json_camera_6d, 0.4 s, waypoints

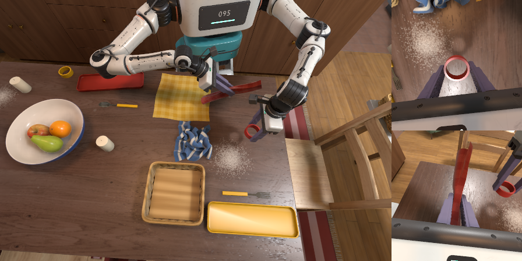R 152 -171 778, 75 33 57, -6 90 -43, 18. L 234 4 737, -13 42 90, 6 -90 43, 61. Base. Camera 754, 2 -43 -90
{"right": {"position": [0.152, -0.171, 0.778], "rotation": [0.655, -0.290, -0.698, -0.061, 0.900, -0.432], "gripper": 0.018}, "left": {"position": [0.234, 0.004, 0.737], "rotation": [-0.990, -0.108, -0.092, 0.058, -0.901, 0.429], "gripper": 0.061}, "base": [0.000, 0.000, 0.000]}

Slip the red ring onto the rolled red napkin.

{"right": {"position": [0.152, -0.171, 0.777], "rotation": [0.654, -0.290, -0.698, -0.061, 0.900, -0.431], "gripper": 0.012}, "left": {"position": [0.308, -0.079, 0.692], "rotation": [-0.827, -0.284, -0.486, 0.060, -0.903, 0.425], "gripper": 0.055}, "base": [0.000, 0.000, 0.000]}
